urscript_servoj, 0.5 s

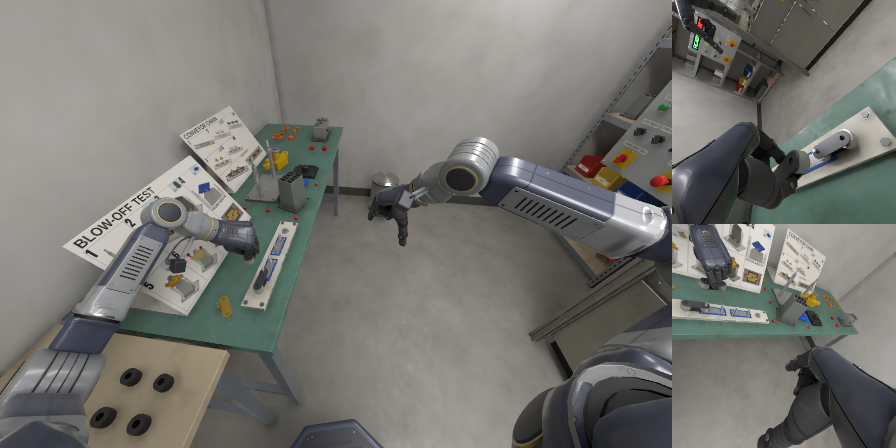R joints 60 100 -79 106 90 -62 20, 494 -171 236, 0 0 -100, 87 50 0, 63, tips 15 -6 125, 15 100 126, 6 44 74, -10 41 66, -22 39 60. L joints 46 60 -60 76 84 -79 -80, 569 193 104, 34 -3 -94, 2 100 -2, 2, tips 16 -34 124, 17 -58 125, 7 -45 63, -10 -42 56, -22 -41 51. Torso joints 590. Base. Camera 117 -9 607, 73 -8 -68, -11 -99 0
servoj([1.0392, 1.7402, -1.3773, 1.8441, 1.5733, -1.0899, 0.3546]) # right
rq_move(87) # right
set_thumb([0.015, -0.006, 0.125]) # right
set_index([0.015, 0.100, 0.126]) # right
set_middle([0.006, 0.044, 0.074]) # right
set_ring([-0.010, 0.041, 0.066]) # right
set_little([-0.022, 0.039, 0.060]) # right
servoj([0.8029, 1.0465, -1.0500, 1.3307, 1.4736, -1.3866, -1.3916]) # left
rq_move(249) # left
set_thumb([0.016, -0.034, 0.124]) # left
set_index([0.017, -0.058, 0.125]) # left
set_middle([0.007, -0.045, 0.063]) # left
set_ring([-0.010, -0.042, 0.056]) # left
set_little([-0.022, -0.041, 0.051]) # left
set_torso([0.590])
set_base([0.000, 0.000, 0.0000])

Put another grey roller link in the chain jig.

servoj([1.0414, 1.7412, -1.3753, 1.8478, 1.5741, -1.0905, 0.3566]) # right
rq_move(88) # right
set_middle([0.006, 0.044, 0.073]) # right
set_little([-0.021, 0.040, 0.059]) # right
servoj([0.5215, 1.1216, -1.0098, 0.9282, 1.5624, -1.3890, -1.7209]) # left
rq_move(255) # left
set_thumb([0.017, -0.045, 0.120]) # left
set_index([0.018, -0.047, 0.121]) # left
set_ring([-0.011, -0.042, 0.057]) # left
set_little([-0.021, -0.041, 0.052]) # left
set_base([0.000, 0.000, -0.0002])
